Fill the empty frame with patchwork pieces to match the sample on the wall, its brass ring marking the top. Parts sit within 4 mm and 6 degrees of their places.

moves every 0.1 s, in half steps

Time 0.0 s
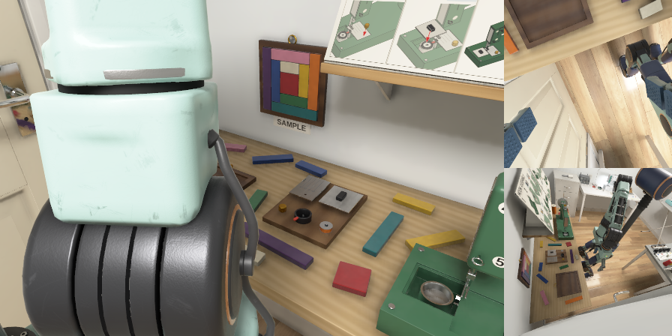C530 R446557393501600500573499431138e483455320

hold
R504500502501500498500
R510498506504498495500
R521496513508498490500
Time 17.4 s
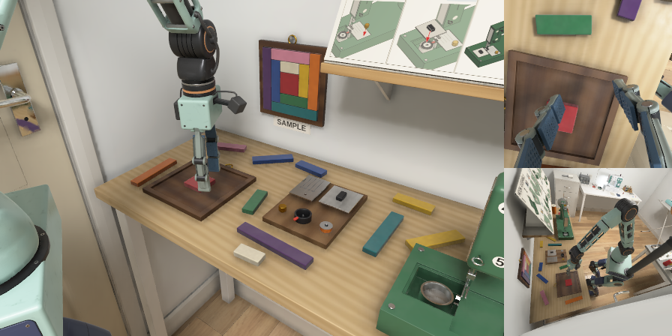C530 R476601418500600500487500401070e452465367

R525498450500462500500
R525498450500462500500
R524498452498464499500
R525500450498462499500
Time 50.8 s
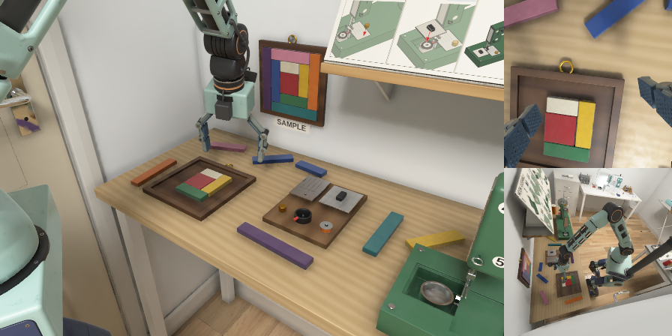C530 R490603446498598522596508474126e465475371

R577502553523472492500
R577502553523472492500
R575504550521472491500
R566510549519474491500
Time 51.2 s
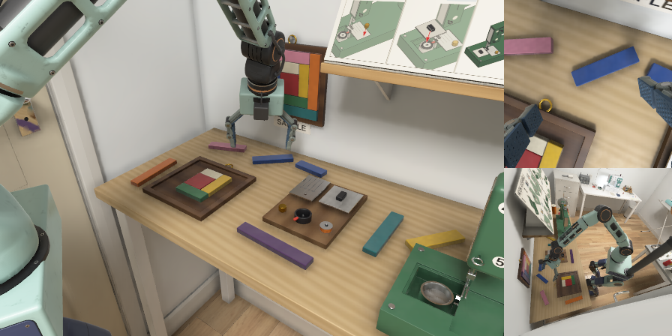C530 R506604458497593536600504497126e479485368

R555514544516480492500
R538516533511486494500
R521518522506492496500
R505514513
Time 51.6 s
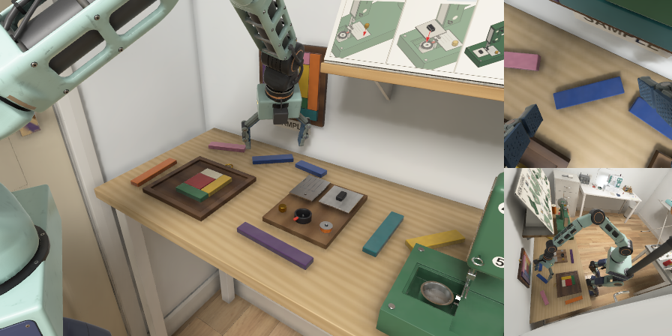C530 R514607464496591541600501507126e487495368

hold
R500500500
hold
hold
R497518503501500498500
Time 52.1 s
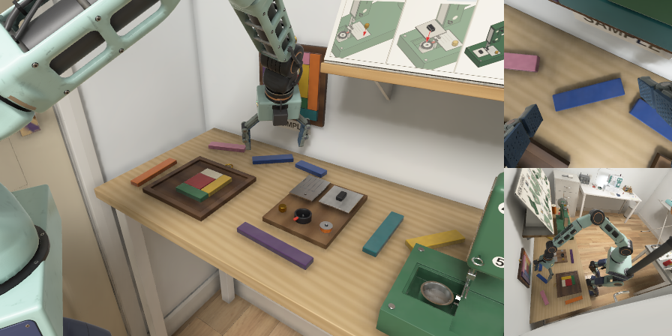C530 R514608464497591542600500507126e487496368

R492534508
R494538508
R500532506
R500524504
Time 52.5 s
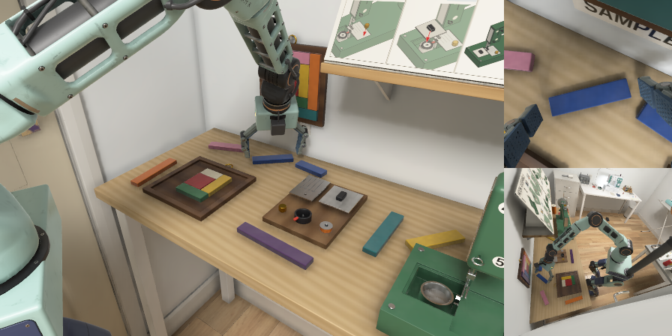C530 R513615466497591542600500507126e488500371

R498518504
R499512502
R499506502
hold
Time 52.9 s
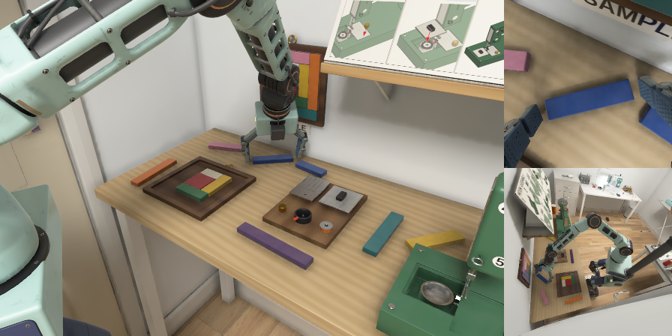C530 R513618467497591542600500507126e488502372

R500500500
hold
hold
R500500500500500500480
hold
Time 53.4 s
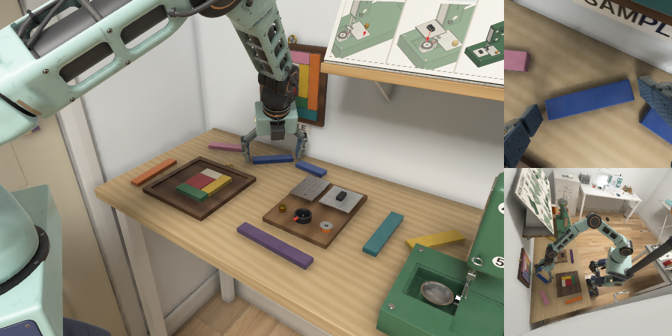C530 R513618467497591542600499507122e488502372

hold
hold
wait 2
R500494500500500500493
R501484498
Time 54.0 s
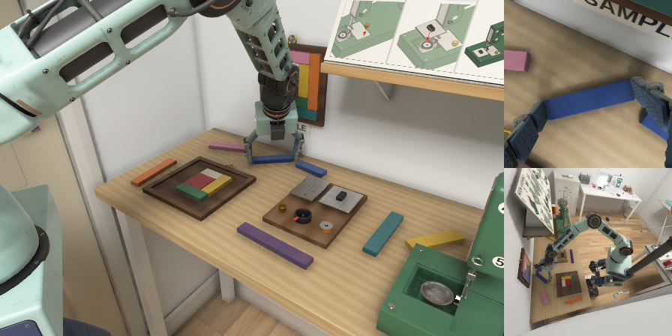C530 R513618467498591542600499507111e488501372

R500468496500500500504
R499454491
R488454487500494500500
R471464482498486499500
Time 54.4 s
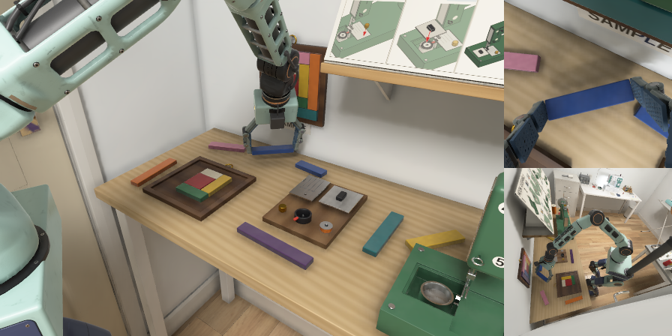C530 R512609465497591542600499509111e486495369

R451476478496478500500
R431486474496470500500
R421492472496466500500
R417496470496464500500
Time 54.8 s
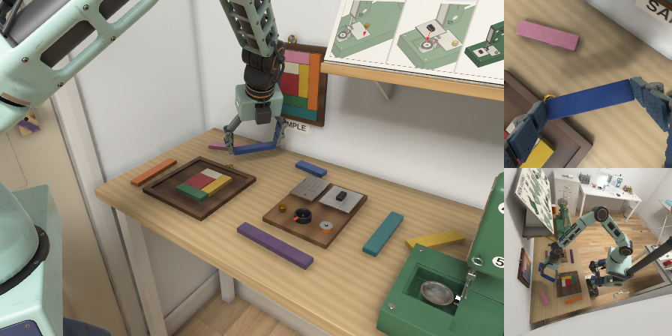C530 R498605459489592538596499529111e485490364

R417496470497462501500
R417498470499462502500
R414498471499462502500
R414500471499464502500
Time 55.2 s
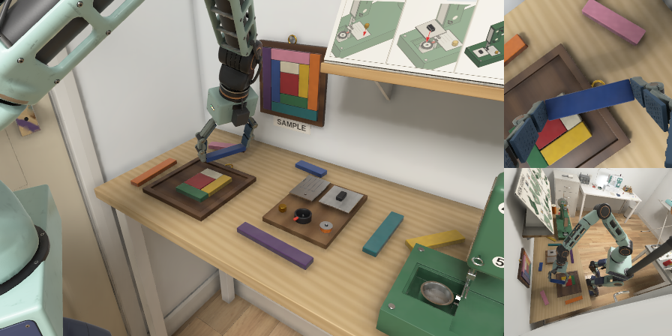C530 R479605453479592533583499555111e484487360

R417502470500464504500
R421502472502464505500
R432510476503470503500
R445520482501476503500
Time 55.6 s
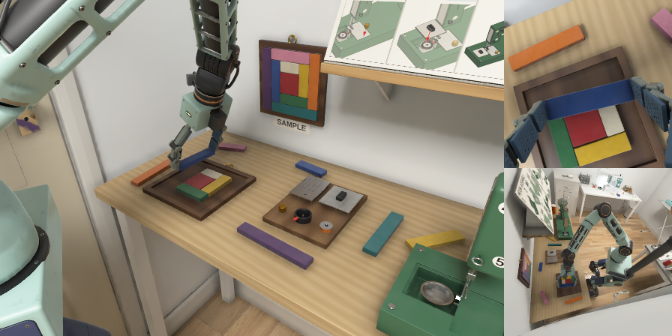C530 R462606447470591528567500575111e485487359

R464526487501484503500
R483526493
R494518498
R500508500
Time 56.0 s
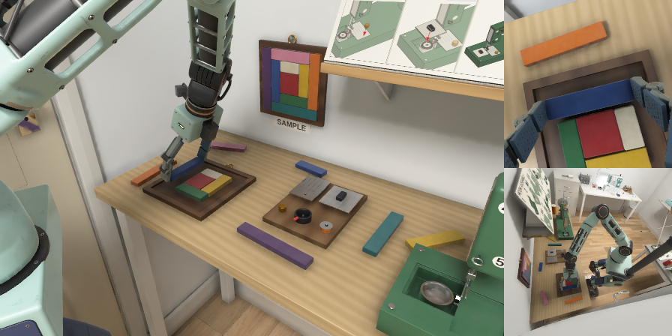C530 R457611445466591526561500579111e487490360

R500502500500500500500
hold
hold
R502504501
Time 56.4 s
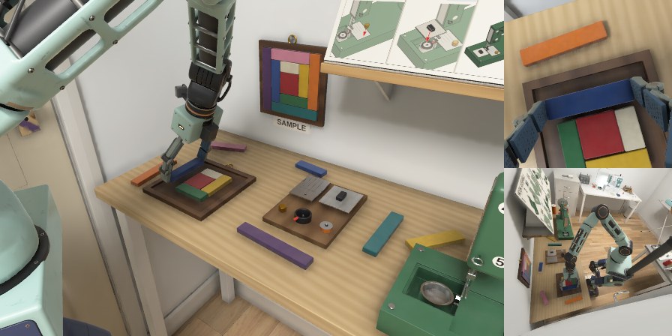C530 R457611445466591526561500579111e487490360

R504512500
R504518500
R502520501
R501516498
